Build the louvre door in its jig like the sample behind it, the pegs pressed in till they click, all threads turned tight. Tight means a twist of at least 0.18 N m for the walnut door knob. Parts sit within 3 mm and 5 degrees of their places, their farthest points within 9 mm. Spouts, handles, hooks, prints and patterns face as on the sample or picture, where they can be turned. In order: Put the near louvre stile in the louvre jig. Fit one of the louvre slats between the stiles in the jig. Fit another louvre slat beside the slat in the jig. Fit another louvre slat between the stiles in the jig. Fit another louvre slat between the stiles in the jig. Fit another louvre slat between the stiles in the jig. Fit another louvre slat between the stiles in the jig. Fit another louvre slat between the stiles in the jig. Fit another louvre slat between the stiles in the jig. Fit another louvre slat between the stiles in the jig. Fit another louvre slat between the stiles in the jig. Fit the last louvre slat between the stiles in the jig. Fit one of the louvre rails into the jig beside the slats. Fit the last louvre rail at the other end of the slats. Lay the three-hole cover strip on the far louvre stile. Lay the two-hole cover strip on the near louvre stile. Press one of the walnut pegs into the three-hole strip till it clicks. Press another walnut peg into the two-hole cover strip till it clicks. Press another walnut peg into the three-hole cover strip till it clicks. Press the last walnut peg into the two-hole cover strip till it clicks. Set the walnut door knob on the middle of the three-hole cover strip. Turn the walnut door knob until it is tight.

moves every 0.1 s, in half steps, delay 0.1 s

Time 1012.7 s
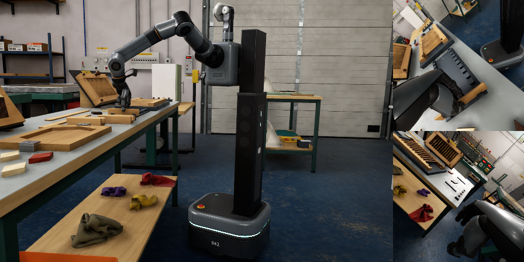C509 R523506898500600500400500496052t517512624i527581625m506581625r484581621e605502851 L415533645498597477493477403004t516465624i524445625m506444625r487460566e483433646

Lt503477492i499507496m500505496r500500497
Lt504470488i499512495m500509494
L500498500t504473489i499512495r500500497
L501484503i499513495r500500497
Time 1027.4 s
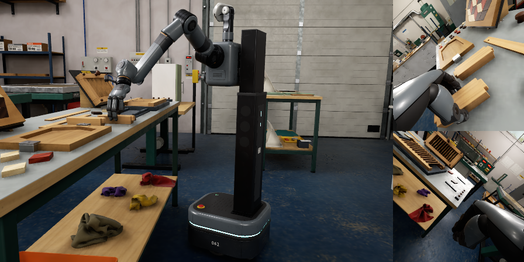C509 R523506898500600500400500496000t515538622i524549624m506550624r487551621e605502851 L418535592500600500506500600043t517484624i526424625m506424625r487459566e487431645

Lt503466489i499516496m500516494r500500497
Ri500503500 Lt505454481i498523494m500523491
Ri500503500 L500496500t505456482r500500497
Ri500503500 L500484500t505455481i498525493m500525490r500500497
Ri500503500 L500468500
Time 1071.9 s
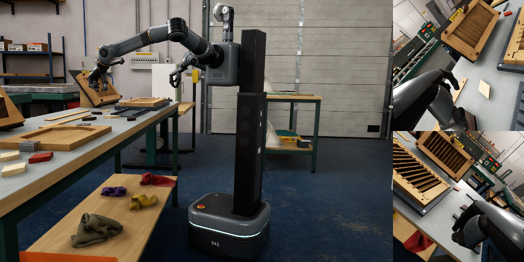C509 R464510850505600500400505502000t517536623i524552625m506551625r487540567e569491870 L375515675503600498583496445025t517482608i527425609m506456575r487460567e476440646

R585494567500498500500t500504501 L451498452498462504500
R585494567500498500500t500504499i500498499m500499499 L449498451500462504500
R584494565499498502500t502514494i499492497m500494496r500500499e577510467 L449498451500462504500e474510515
R584494565501498503500t503519492i499490496m500491495r500500497e564522461 L450496449499462502500
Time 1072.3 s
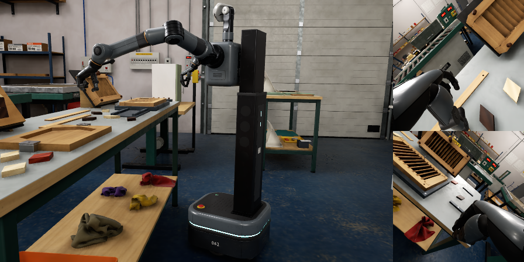C509 R482509865503600499400503500000t516540624i524552625m506551625r487540567e590488867 L364515664502600499596497471025t517482608i527425609m506456575r487460567e472443648

R585496567500498500500t503523490i499488495m500490494 L451494452498464504500
R585496567500498500500t502514495i499492497m500494497r500500497 L456500456498466504500
R585496567500498500500t501505498i500496499m500499500r500500497 L460504462499470502500
R582496564500498500500t501500500i500499500m500501501r500500497 L469516470499476502500
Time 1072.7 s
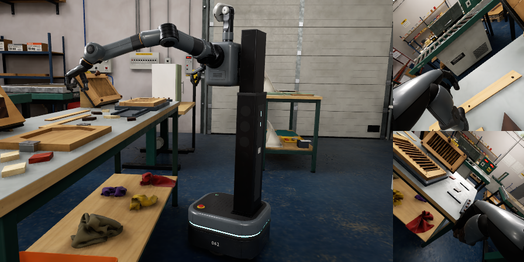C509 R500508879501600500400501498000t516543623i524552625m506549623r487540564e603493858 L354514654501600500600499498025t517482608i527425609m506456575r487460567e465446652

R577496560500498500500t500500499r500500497 L479544478499484502500
R570496555499498502500r500501498 L488566488499490502500
R559496546t500502499i500498499 L493572495
R546498536r500501500 L498562499
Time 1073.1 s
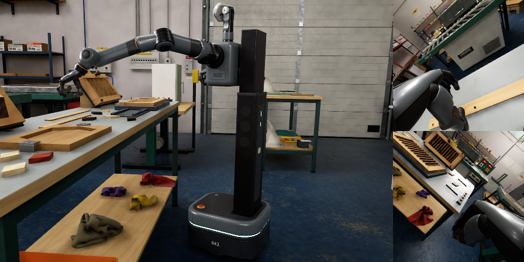C509 R517507891499600500400499496000t516540623i524552625m506550624r487540560e609497852 L349522649500600500599500512025t517482608i527425609m506456575r487460567e460451656

R531500526r500500501 L500544500
R520500515r500500501 L500526500
R510500506500500500500
L500502500
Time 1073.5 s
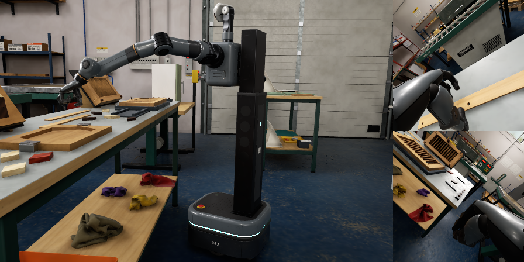C509 R524506897499600500400499496000t516540623i524552625m506550624r487541560e610497851 L348533648500600500599500512025t517482608i527425609m506456575r487460567e458455658

hold
hold
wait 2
R500498500
Rt501503499
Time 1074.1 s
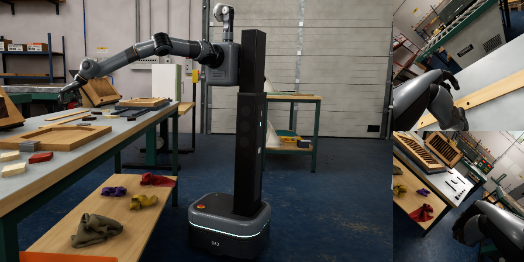C509 R525506897499600500400499496000t516540623i524552625m506550624r487541561e610497851 L348533648500600500599500512025t517482608i527425609m506456575r487460567e458456658

R499498502i500498499
Ri500497499
hold
R501500498
Ri500498499 L499510502
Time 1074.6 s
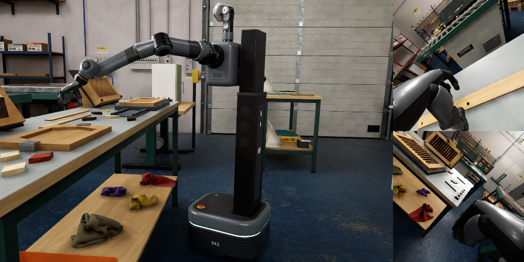C509 R525506898499600500400499496000t517541623i524552625m506550624r487541561e610497851 L348533648500600500599500512025t517482608i527425609m506456575r487460567e458456658

L498524506
L496532505
L497530503
L498524504
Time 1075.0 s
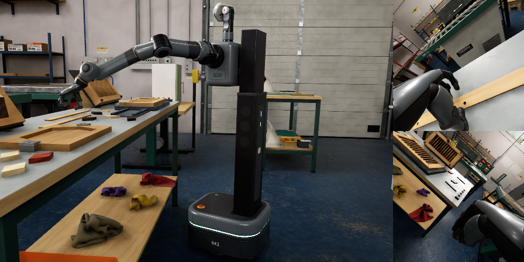C509 R525506897499600500400499496000t517541623i524552624m506550624r487541561e610497851 L348537649500600500599500512025t517482608i527425609m506456575r487460567e456458659

L500520500
L501518498
L500514500
L500508500
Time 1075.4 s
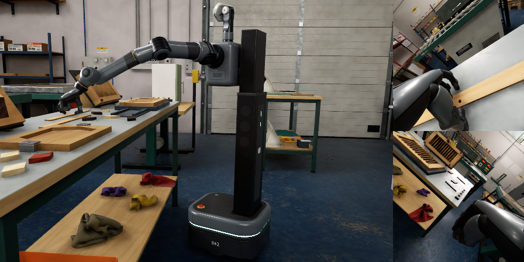C509 R525506897499600500400499496000t517541623i524552624m506550624r487541561e610497851 L348542649500600500599500512025t517482608i527425609m506456575r487460567e455461660

hold
hold
Lt500496500i499505500
Lt500495500
